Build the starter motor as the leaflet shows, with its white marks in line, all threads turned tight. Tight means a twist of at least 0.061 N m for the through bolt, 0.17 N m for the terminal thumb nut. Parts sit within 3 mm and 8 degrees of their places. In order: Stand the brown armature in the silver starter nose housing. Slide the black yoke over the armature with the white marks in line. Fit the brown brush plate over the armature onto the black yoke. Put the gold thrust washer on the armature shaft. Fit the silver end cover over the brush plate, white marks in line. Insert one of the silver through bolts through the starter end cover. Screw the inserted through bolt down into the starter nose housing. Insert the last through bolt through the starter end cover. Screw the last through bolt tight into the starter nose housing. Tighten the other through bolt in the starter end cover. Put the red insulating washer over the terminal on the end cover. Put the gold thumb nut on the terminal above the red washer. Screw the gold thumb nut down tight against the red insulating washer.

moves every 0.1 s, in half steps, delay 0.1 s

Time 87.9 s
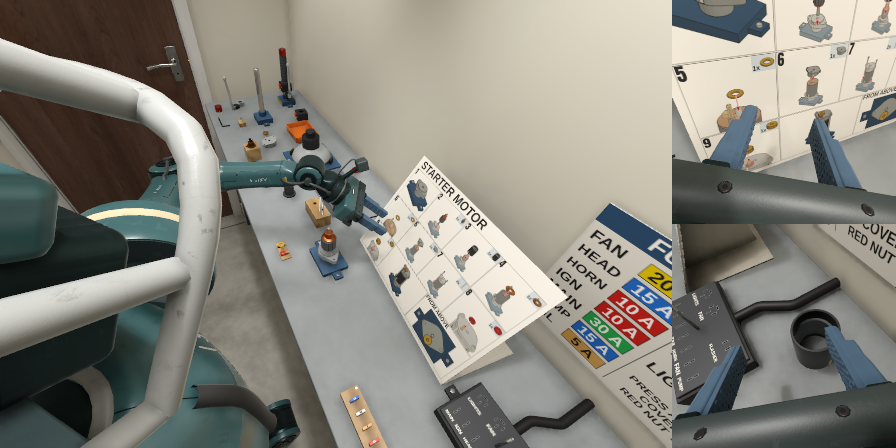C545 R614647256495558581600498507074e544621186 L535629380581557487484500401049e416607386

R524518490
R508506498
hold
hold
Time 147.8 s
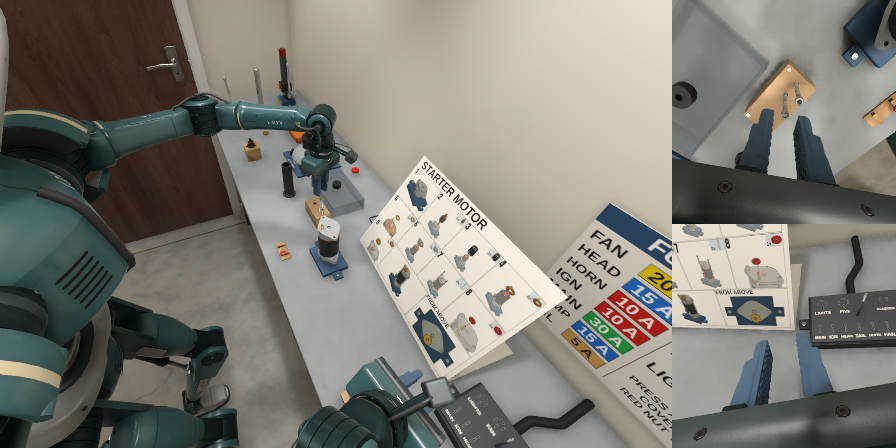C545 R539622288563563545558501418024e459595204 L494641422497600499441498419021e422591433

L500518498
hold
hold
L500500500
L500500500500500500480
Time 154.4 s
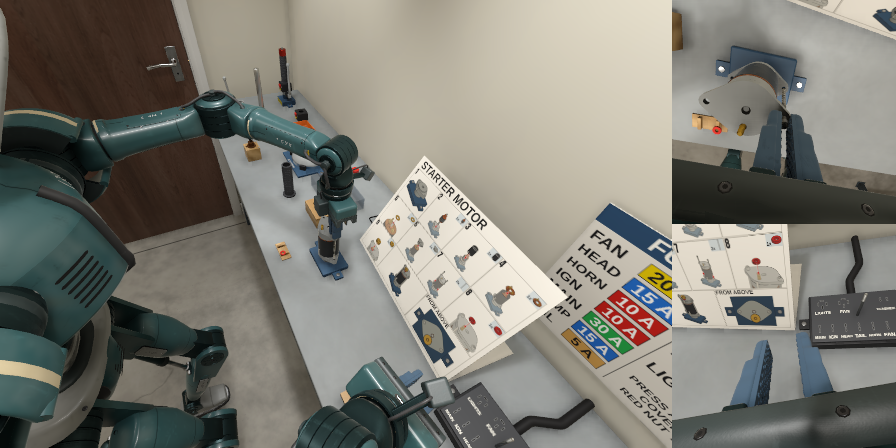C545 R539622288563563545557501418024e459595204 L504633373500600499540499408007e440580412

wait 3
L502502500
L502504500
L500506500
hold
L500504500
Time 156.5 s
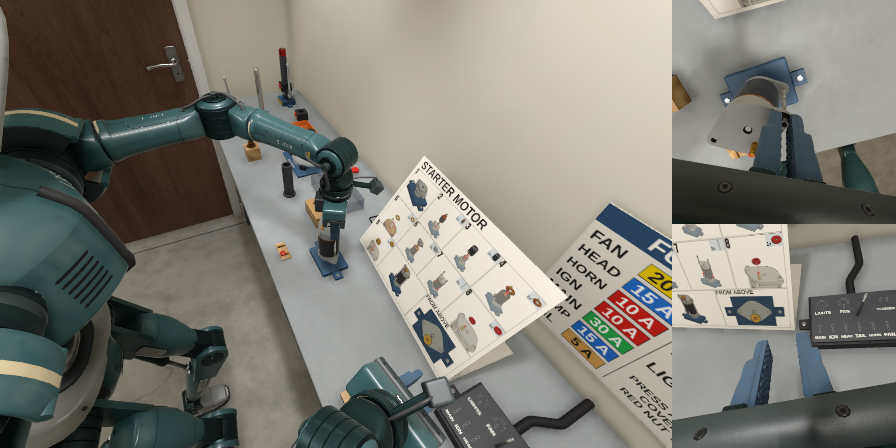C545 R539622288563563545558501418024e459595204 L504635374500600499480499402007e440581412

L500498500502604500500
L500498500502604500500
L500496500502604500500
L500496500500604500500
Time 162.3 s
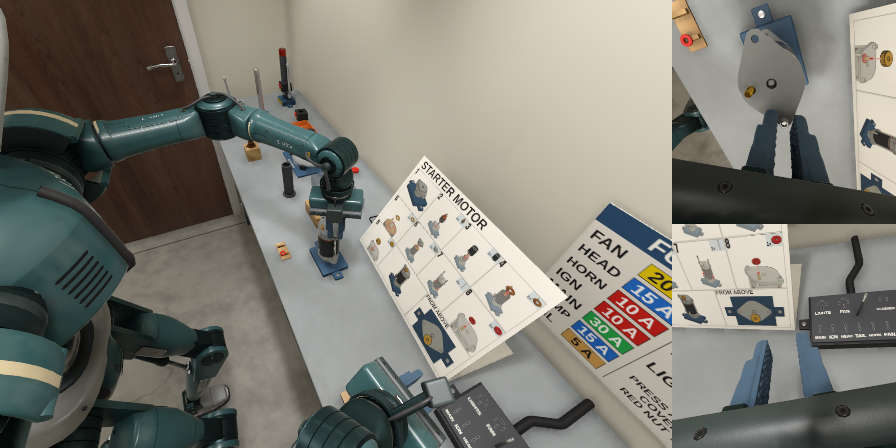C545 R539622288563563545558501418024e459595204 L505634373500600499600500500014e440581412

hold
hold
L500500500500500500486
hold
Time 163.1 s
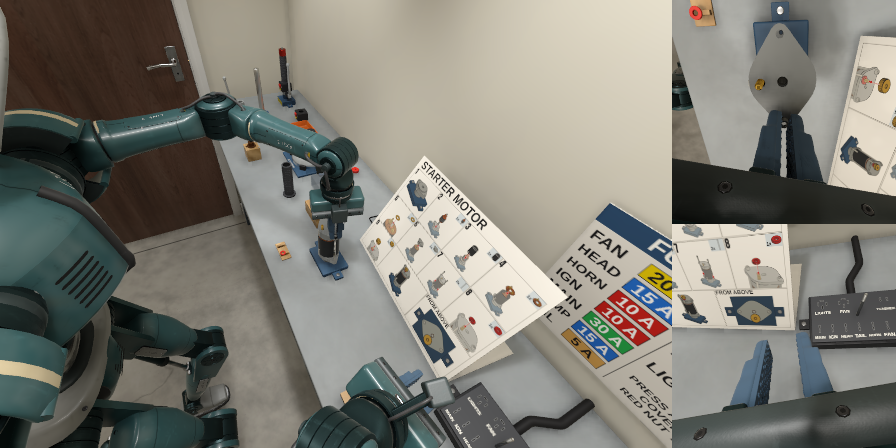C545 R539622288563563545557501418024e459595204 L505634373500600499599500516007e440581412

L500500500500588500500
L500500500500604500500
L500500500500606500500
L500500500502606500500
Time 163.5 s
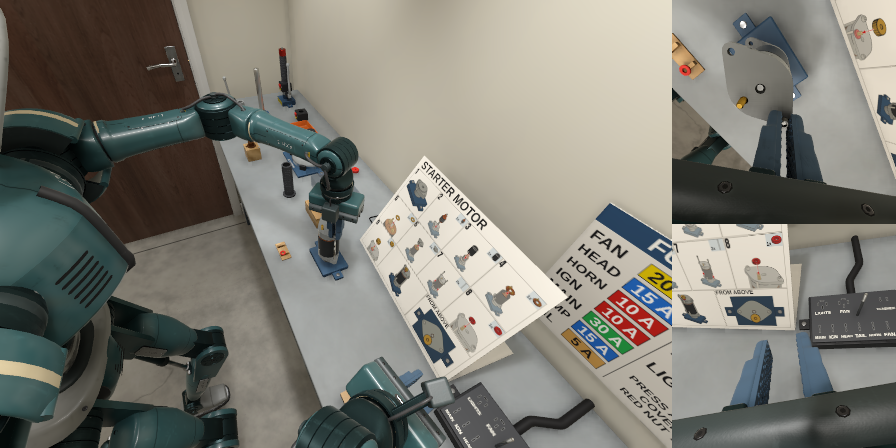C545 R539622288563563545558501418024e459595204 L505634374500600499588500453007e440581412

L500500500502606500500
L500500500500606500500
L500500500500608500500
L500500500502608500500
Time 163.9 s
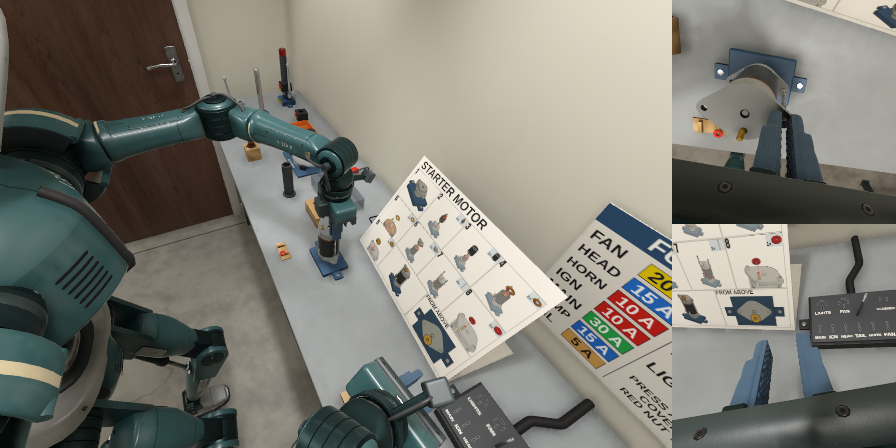C545 R539622288563563545558501418024e459595204 L505634374500600499528499404007e440582412

L500500500502606500500
L500500500500606500500
L500500500500606502500
L500500500502606500500
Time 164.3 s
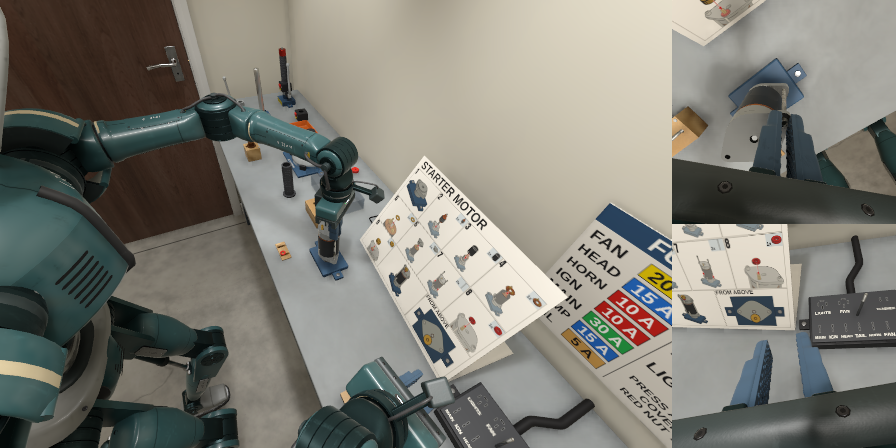C545 R539622288563563545557501418024e459595204 L505634374500600499450499413007e440582412

L500500500500608500500
L500500500500608500500
L500500498500606500500
L500500498500606500500
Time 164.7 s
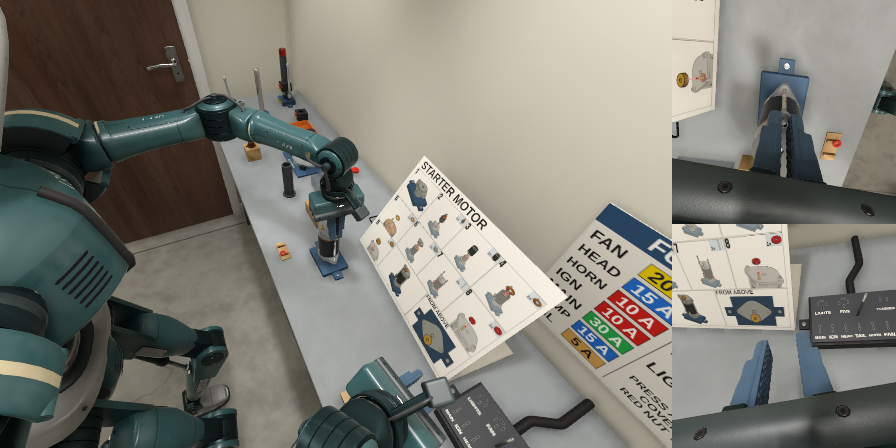C545 R539622288563563545557501418024e459595204 L505635374500600499403500476007e440582412

L500500498502608500500
L500500498502608500500
L500500498500606502500
L500500498500606502500
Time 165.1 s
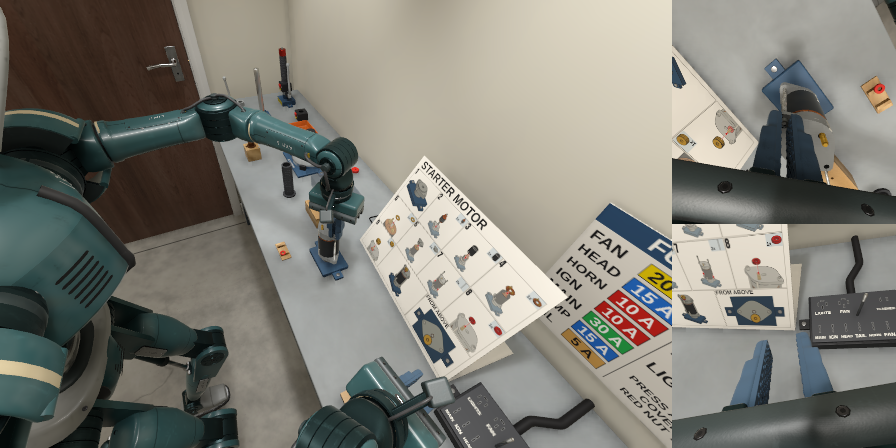C545 R539622288563563545558501418024e459595204 L505635374500600500416500554007e440582412

L500500498500606500500
L500500498500608500500
L500500500500608500500
L500500500500606500500
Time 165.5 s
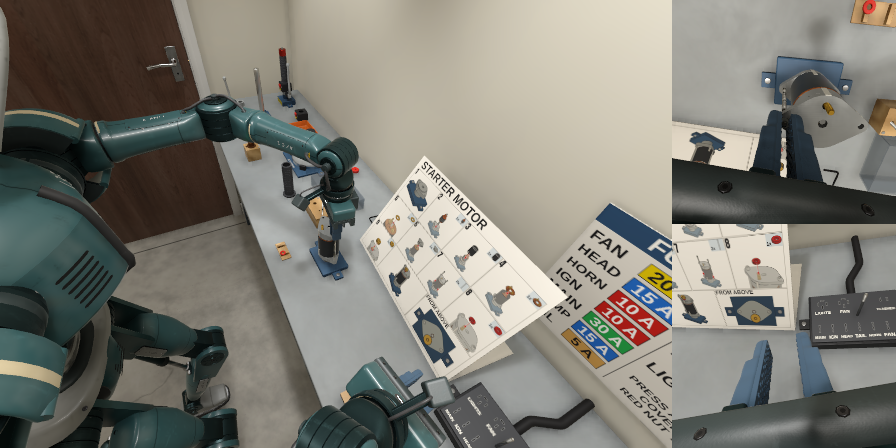C545 R539622288563563545558501418024e459595204 L505635374500600499481501598007e440582412

L500500500500596500500
L500500500500558500500
hold
L500500500502502500500
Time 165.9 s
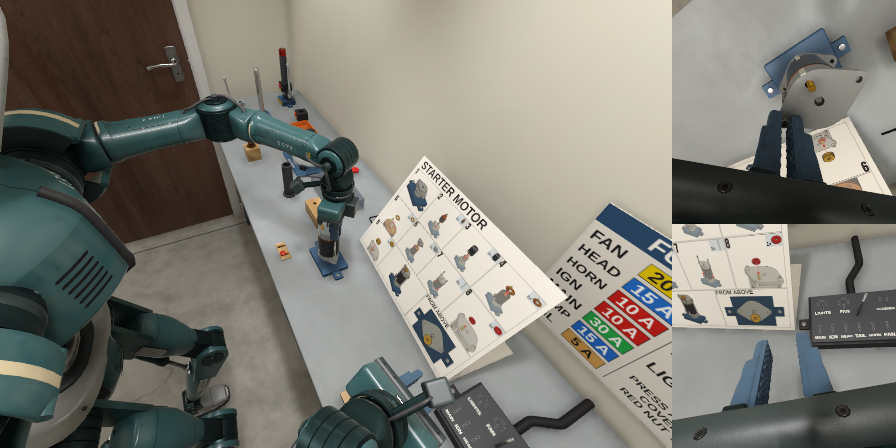C545 R539622288563563545557501418024e459595204 L505635374500600499535501594007e440582412

hold
L500500500500500500510
L500500500500500500507
hold
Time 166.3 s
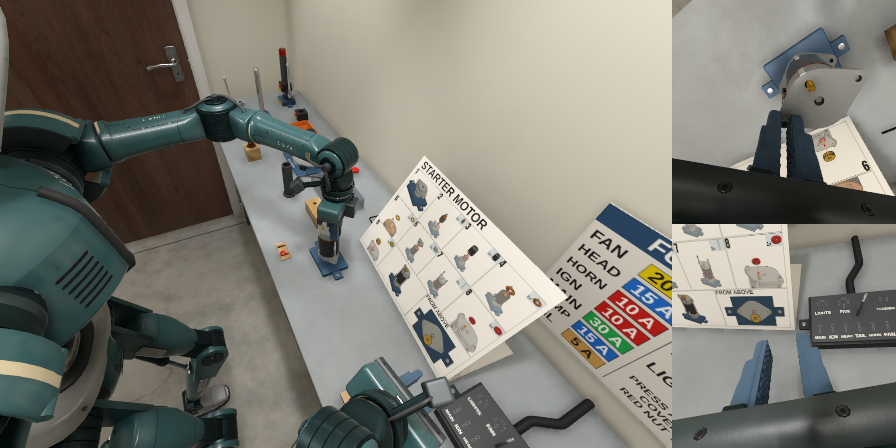C545 R539622288563563545557501418024e459595204 L505635374500600499535501594012e440582412

hold
L500500500500490500500
L500500500500450500500
L500500500500412500500
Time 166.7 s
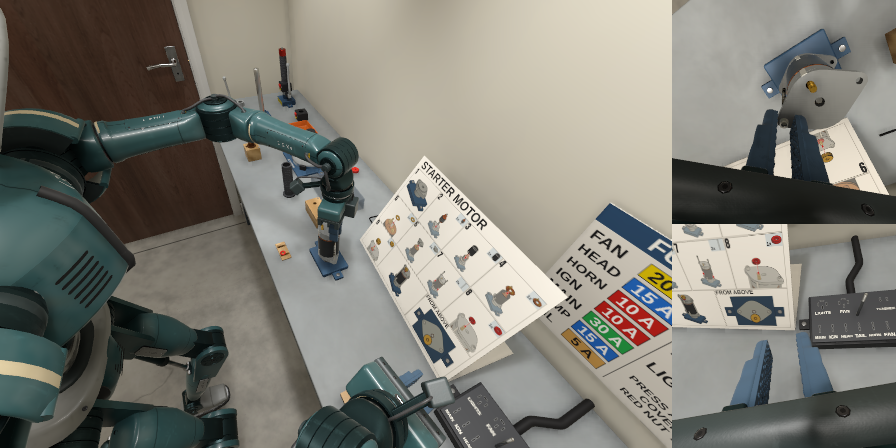C545 R539622288563563545557501418024e459595204 L505635374500600499528501596014e440582412

L500500500500398500500
L500500500498394500500
L500500500498392500500
L500500500500394500500
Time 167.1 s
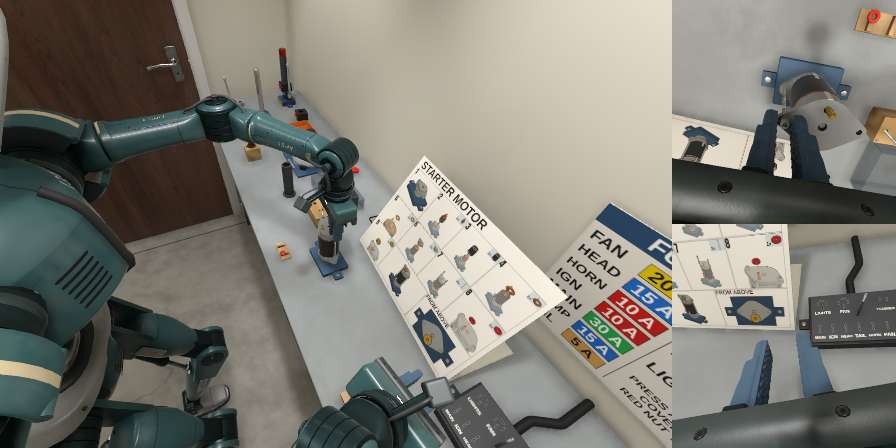C545 R539622288563563545557501418024e459595204 L505635374500600499453501588014e440582412

L500500500500394500500
L500500500500394500500
L500500500500392500500
L500500500500392498500
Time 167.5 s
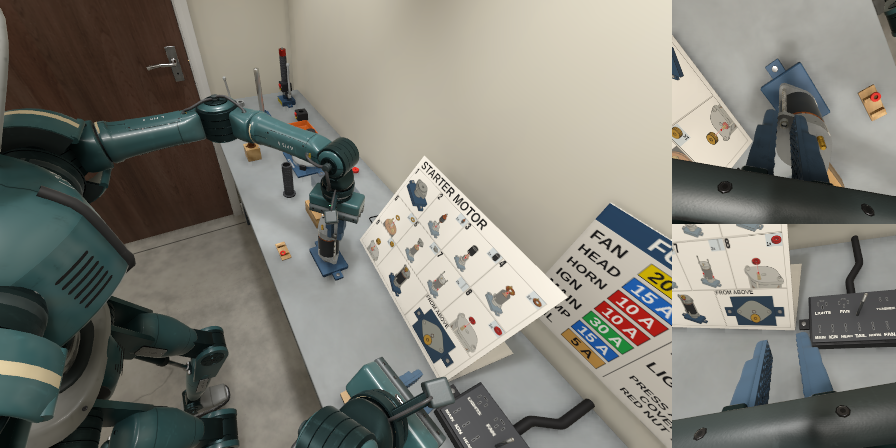C545 R539622288563563545557501418024e459595204 L505635374499600499404500527014e440582412

L500500500500394498500
L500500500500394500500e501492498
L500500500498394500500
L500500500498394500500
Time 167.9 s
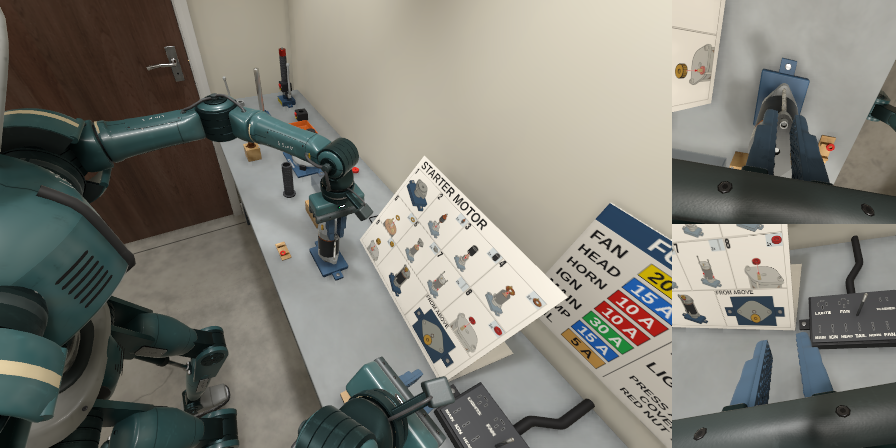C545 R539621288563563545558501418024e459595204 L505635373500600500414499450014e440582412

L499500502500392500500
L500500500500392500500
L500500500500394500500
L500500500500394500500
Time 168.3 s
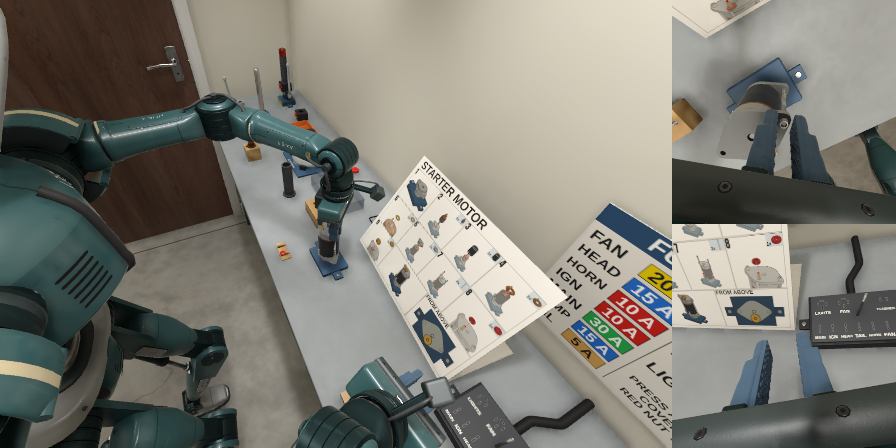C545 R539622288563563545557501418024e459595204 L505635374500600499477499403014e440582412

L500500500500394500500
L500500500500394500500
L500500500500392500500
L500500500500392500500
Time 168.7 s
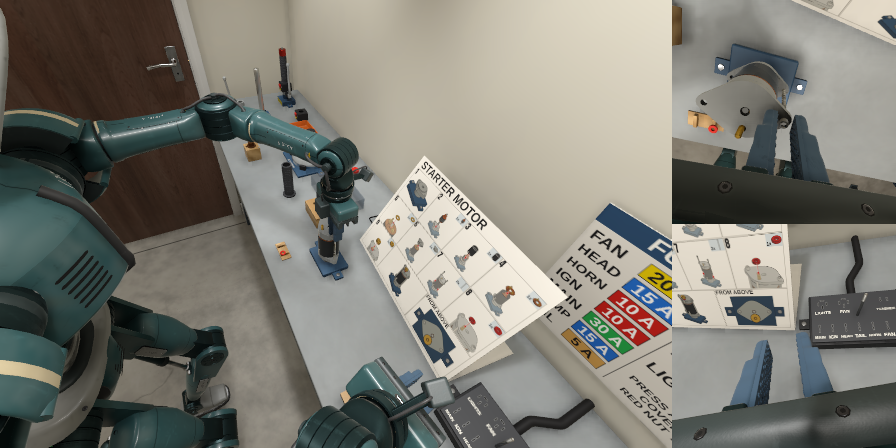C545 R539622288563563545558501418024e459595204 L505635374500600499554500416014e440582412

L500500500500394500500
L500498500500394500500
L500498500500394500500
L500500500500402500500
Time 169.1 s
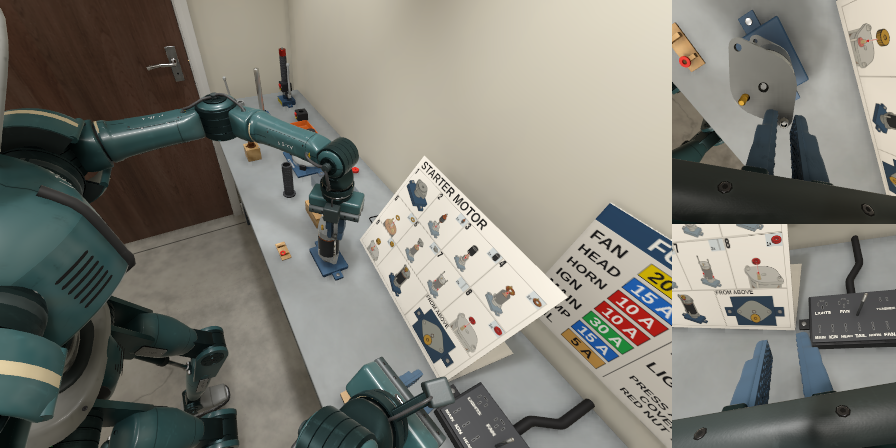C545 R539622288563563545557501418024e459595204 L505634374500600500598500480014e440582412

L500500500500442500500
hold
L500500500500498500500
hold
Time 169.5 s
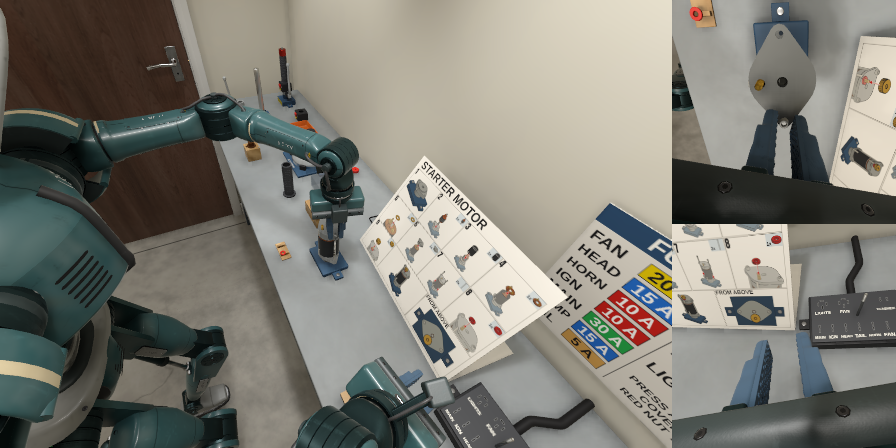C545 R539622288563563545557501418024e459595204 L505634374500600500599501516014e440581412

L500500500500500500486
hold
hold
hold
L500500500500510500500
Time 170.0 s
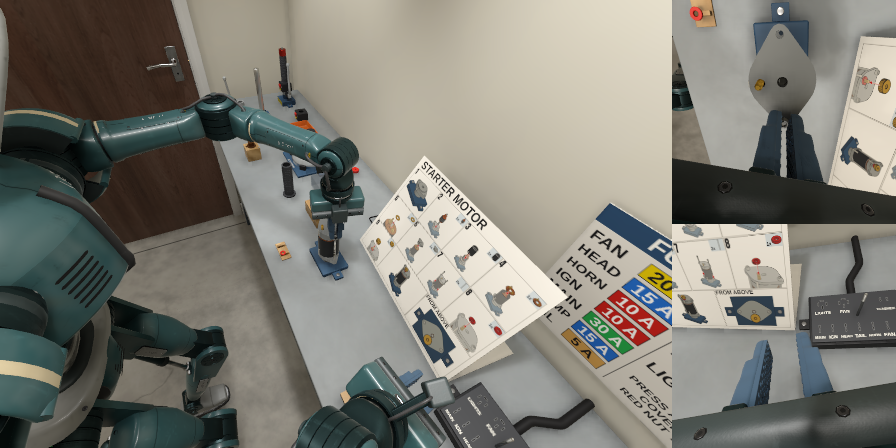C545 R539622288563563545557501418024e459595204 L505634374500600500599501516007e440581412

L500500500500550500500
L500500500500588500500
L500500500500604500500
L500500500500606500500
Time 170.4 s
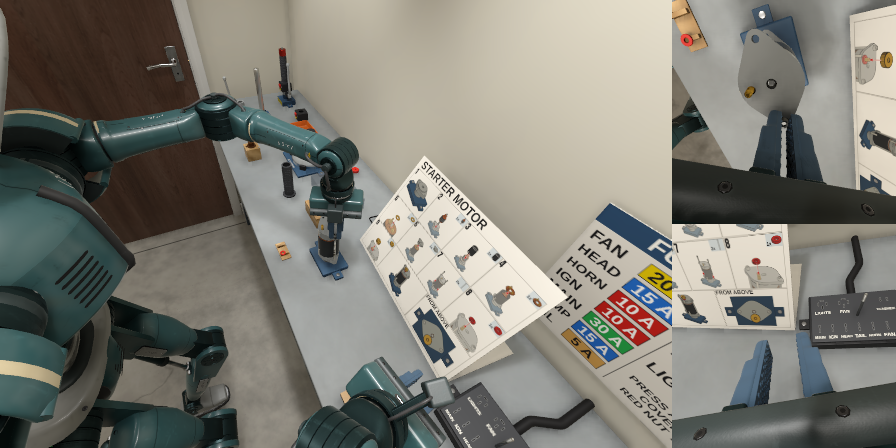C545 R539622288563563545558501418024e459595204 L505634374500600500598500481007e440582412

L500500500500606500500
L500500500500606500500
L500500500500606500500
L500500500500606500500
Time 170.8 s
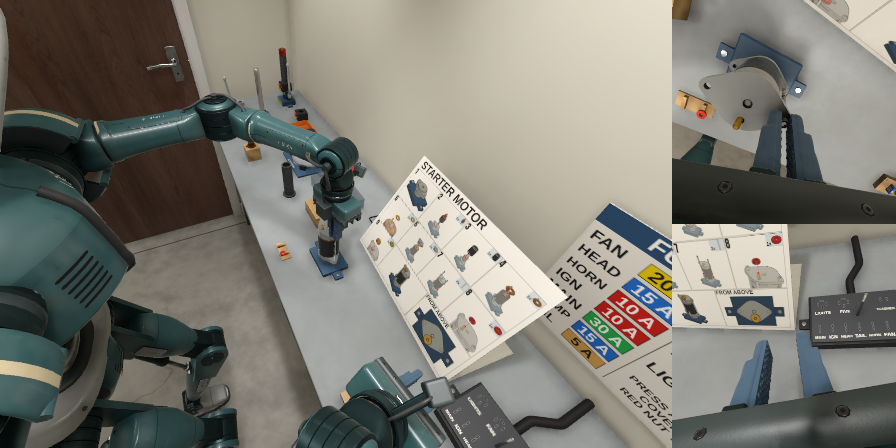C545 R539622288563563545558501418024e459595204 L505634374500600499555499416007e440582412

L500500500502608500500
L500500500502608500500
L500500500500606500500
L500500500500606500500
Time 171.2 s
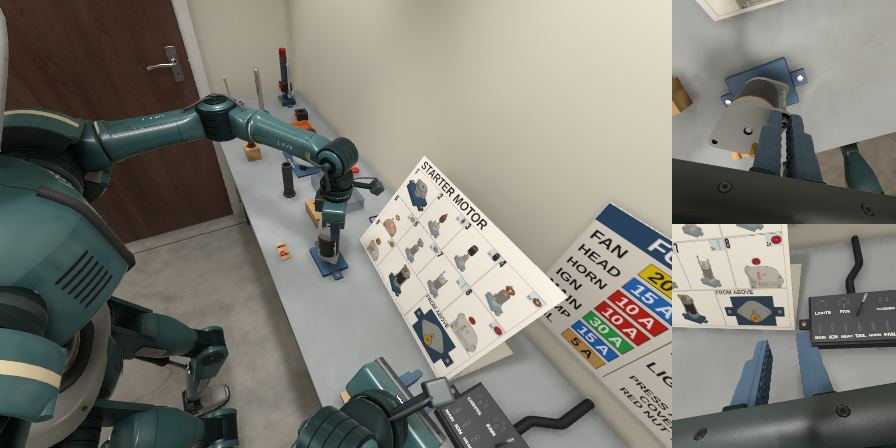C545 R539622288563563545557501418024e459595204 L505635374500600499478499403007e440582412

L500500500500606500500
L500500500500608500500
L500500500502608500500
L500500500502606500500
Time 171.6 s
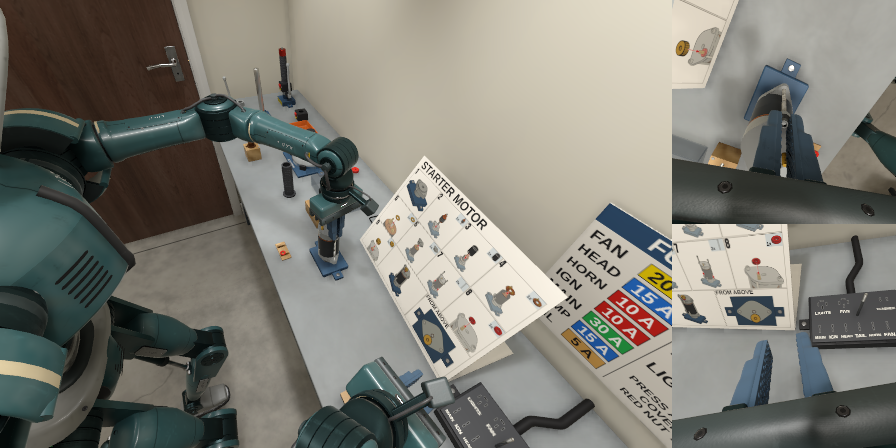C545 R539622288563563545557501418024e459595204 L505635374500600499414499449007e440582412

L500500500502606500500
L500500500500606500500
L500500500500608500500
L500500500500608500500
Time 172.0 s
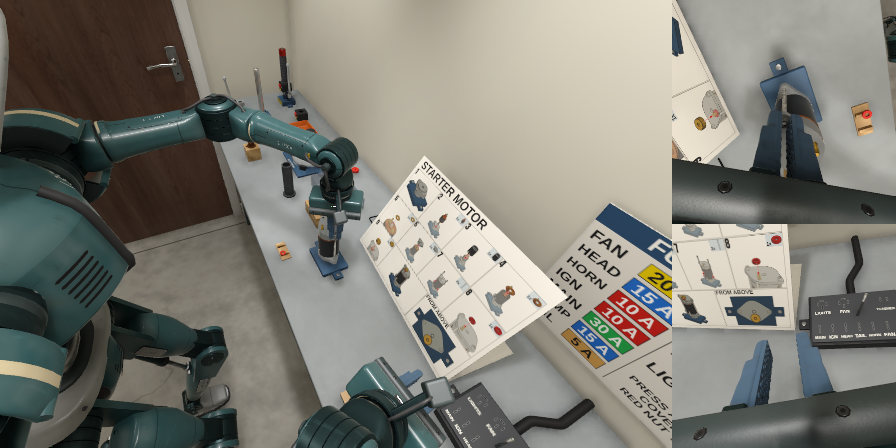C545 R539622288563563545558501418024e459595204 L505635374500600499403500526007e440582412

L500500500502606500500
L500500500502606500500
L500500500502606501500
L500500500500606502500
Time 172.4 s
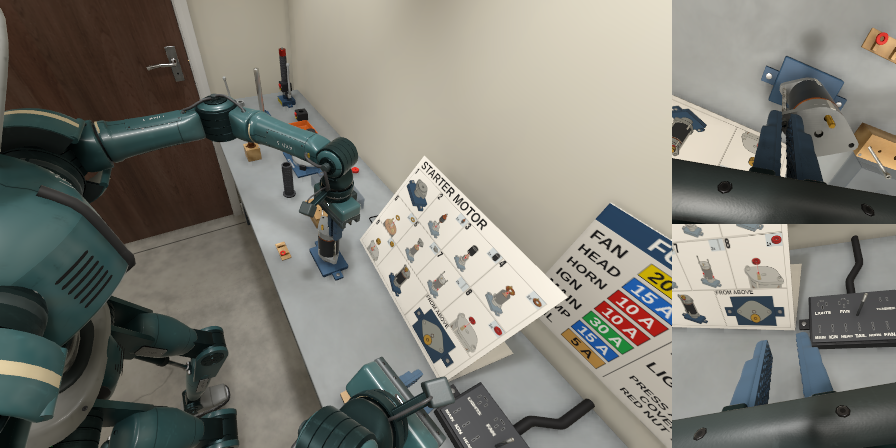C545 R539622288563563545558501418024e459595204 L505635374500600499452501588007e440582412

L500500500500608500500
L500500500500598500500
L500500500500558500500
hold
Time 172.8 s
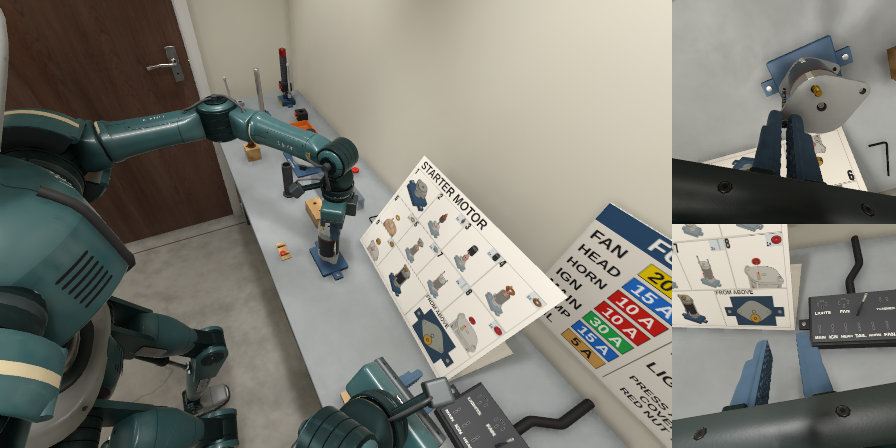C545 R539622288563563545557501418024e459595204 L505635374500600499527501596007e440582412

hold
L500500500500500500510
L500500500500500500507
hold
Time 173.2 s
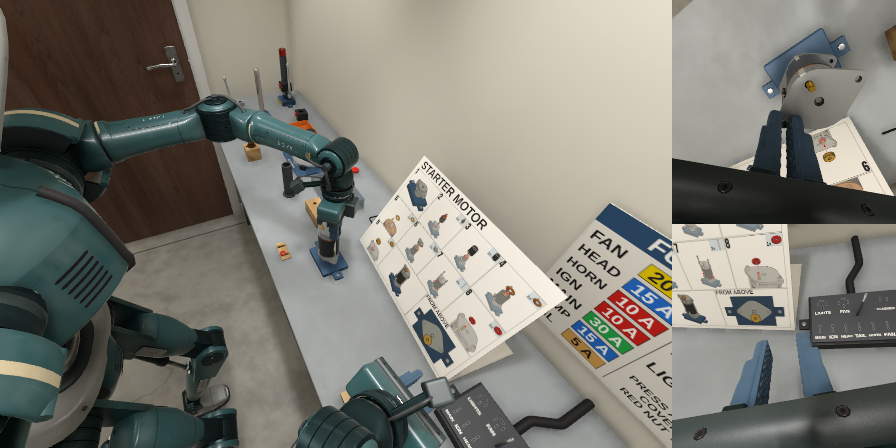C545 R539622288563563545558501418024e459595204 L505635374500600499535501594007e440582412

hold
hold
L500500500500472500500
L500500500500428500500
L500500500500402500500
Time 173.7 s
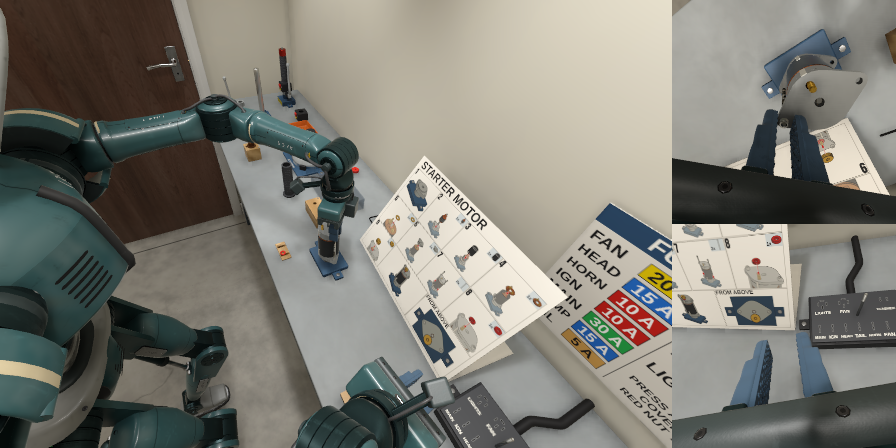C545 R539622288563563545558501418024e459595204 L505635374500600499527501596014e440582412

L500500498500396500500
L500500500500394500500
L500500500500392500500
L500500500500392500500
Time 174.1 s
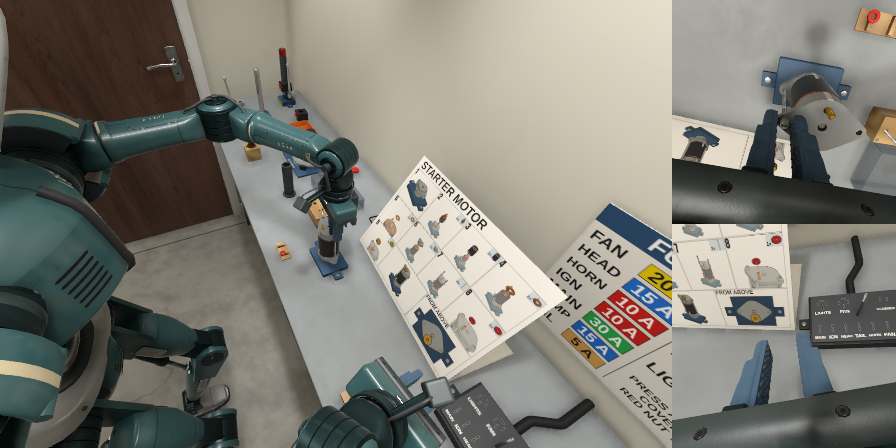C545 R539622288563563545557501418024e459595204 L505635374500600500453500588014e440582412

L500500500500394500500
L500500500500394498500
L500500500500394498500
L500500500498394500500e498492500
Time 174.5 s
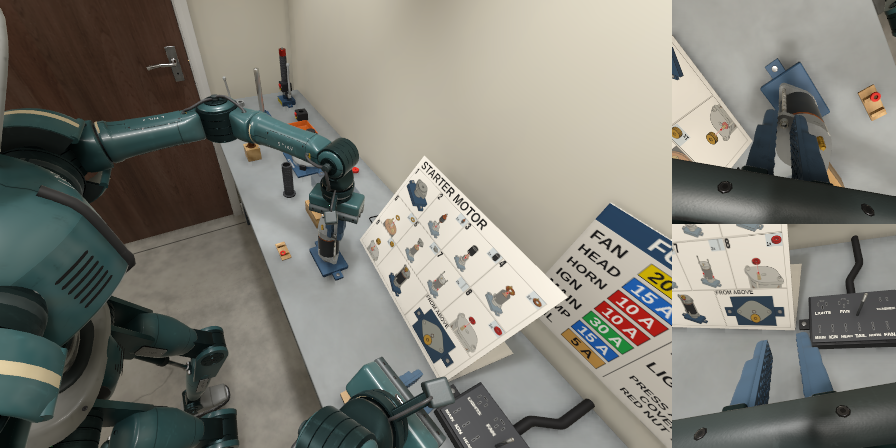C545 R539622288563563545557501418024e459595204 L505635373500600500404500527014e440583412

L500500500498392500500
L500500500500392500500
L500500500500394500500
L500498500500394500500
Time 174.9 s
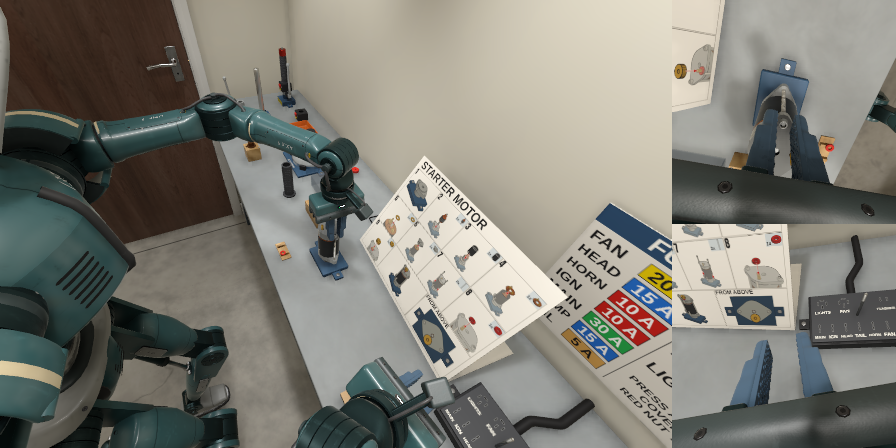C545 R539622288563563545557501418024e459596204 L505635373500600499414499449014e440582412

L500498500500394500500
L500500500500394500500
L500500500500392498500
L500500500500392498500
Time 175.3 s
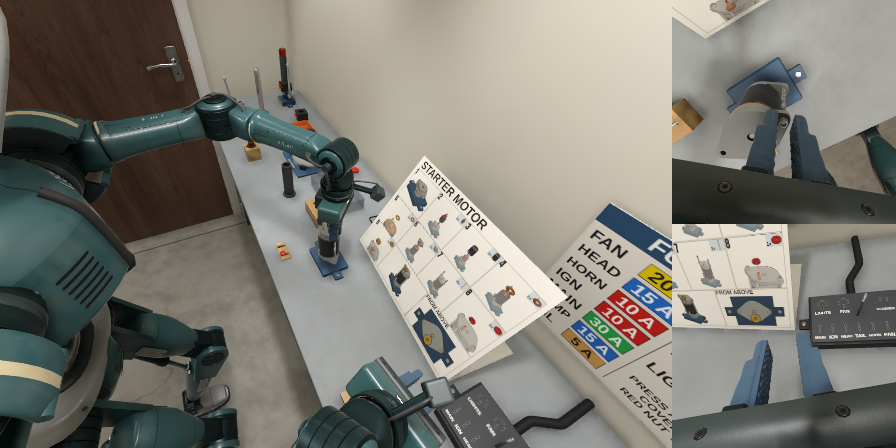C545 R539622288563563545558501418024e459595204 L505635373499600499476499403014e440581412

L500500502500392500500
L500500500498394500500
L500500500498394500500
L500500500500394500500
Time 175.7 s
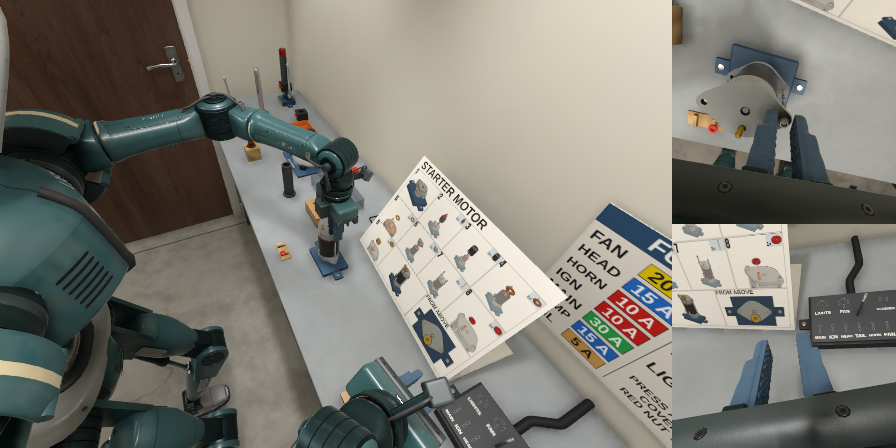C545 R539622288563563545558501418024e459595204 L505635373500600499554499416014e440581412

L500500500500394500500
L500500500500392500500
L500500500500394500500
L500500500500422500500
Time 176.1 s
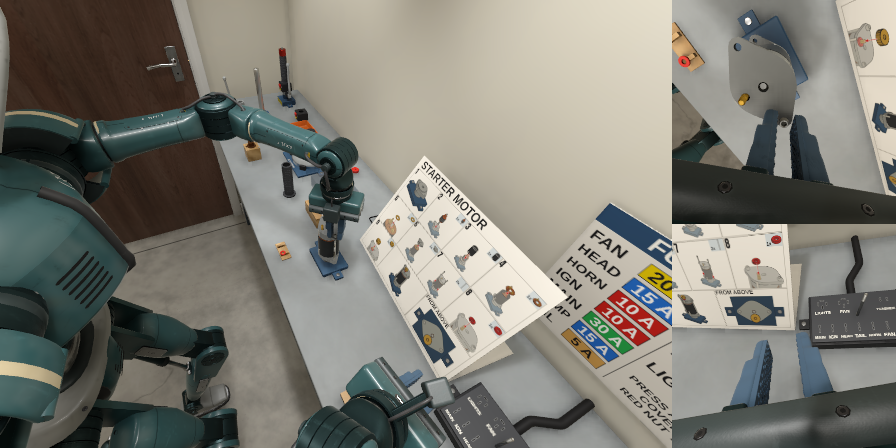C545 R539622288563563545557501418024e459595204 L505635374500600499598500481014e440581412

L500500500500464500500
hold
hold
L500500500500500500486
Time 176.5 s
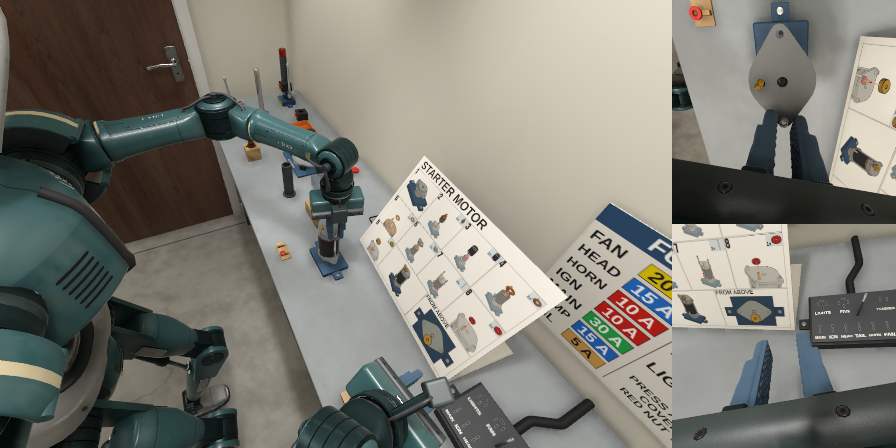C545 R539622288563563545558501418024e459595204 L505635374500600500599500517014e440581412

hold
hold
hold
L500500500500512500500
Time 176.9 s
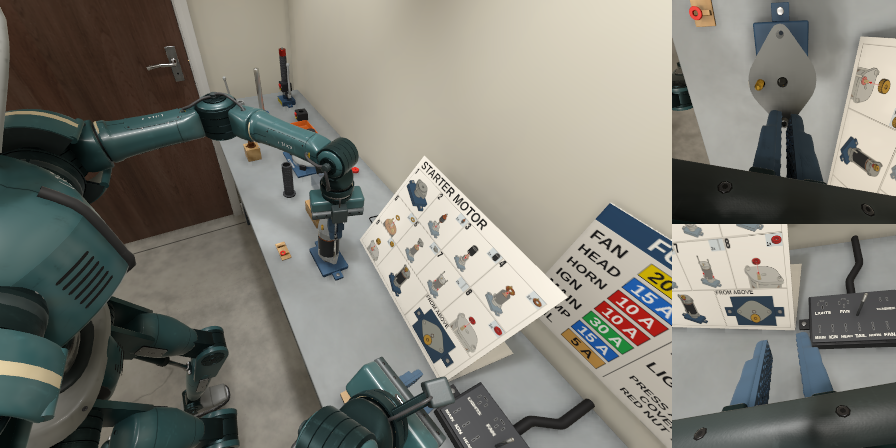C545 R539622288563563545558501418024e459595204 L505635374500600500599500517007e440581412

L500500500500550500500
L500500500500588500500
L500500500500604500500
L500500500500606500500
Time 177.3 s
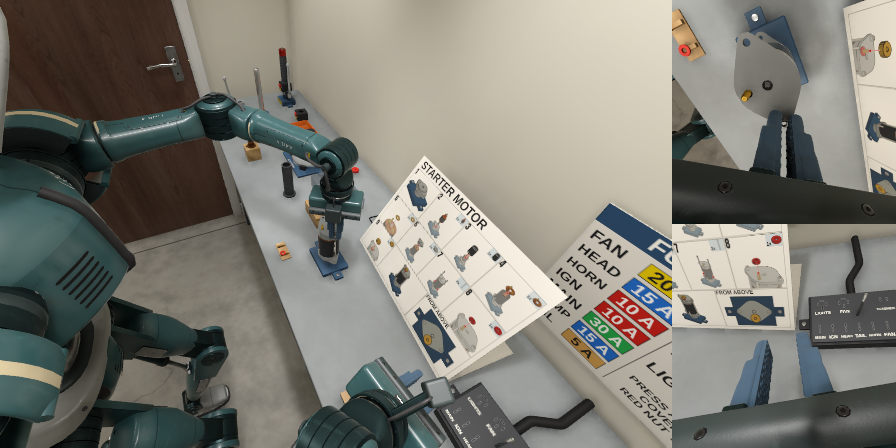C545 R539622288563563545558501418024e459595204 L505635374500600499596500472007e440581412

L500500500500606500500
L500500500502606500500
L500500500502606500500
L500500500500608502500
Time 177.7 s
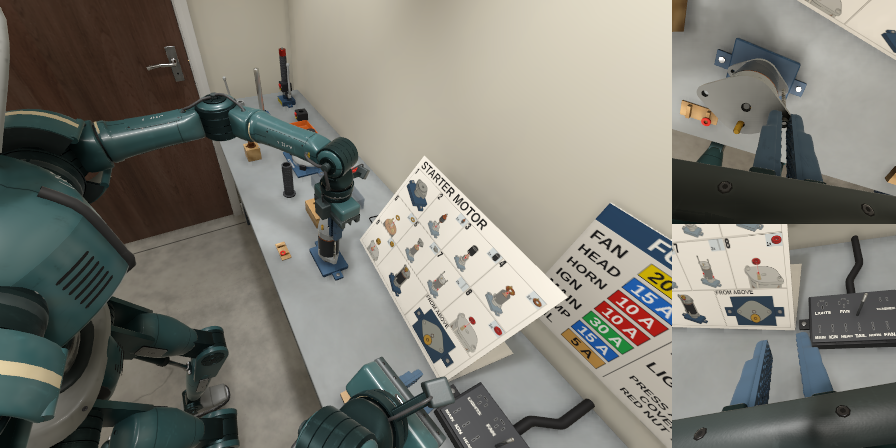C545 R539622288563563545557501418024e459595204 L505635374500600499547499412007e440582412

L500500500500608502500
L500500500502606500500
L500500500500606500500
L500500500500608500500
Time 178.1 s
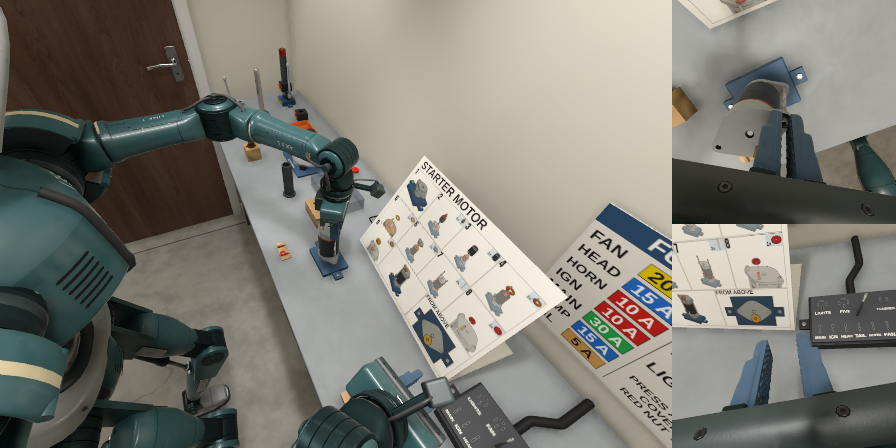C545 R539622288563563545558501418024e459595204 L505635374500600500468499405007e440582412

L500500500500606500500
L500500500500606500500
L500500500500606500500
L500500500500606500500
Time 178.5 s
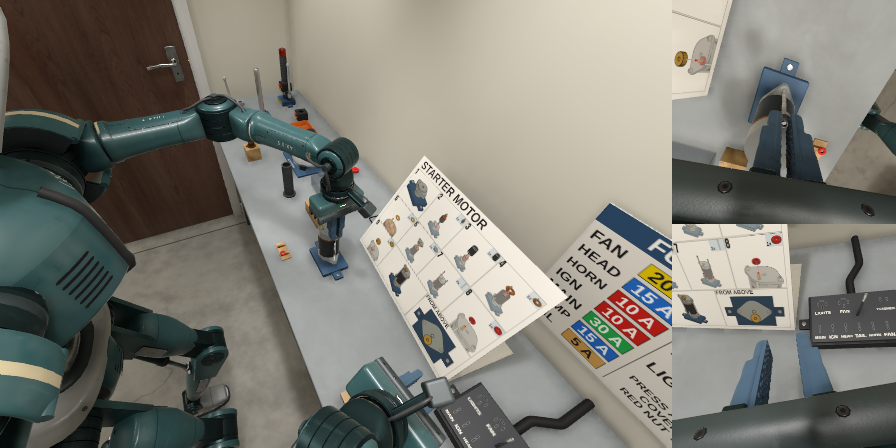C545 R539622288563563545558501418024e459595204 L505635374500600499410499457007e440582412

L500500500500608500500
L500500500502608500500
L500500500502606500500
L500500500500606500500
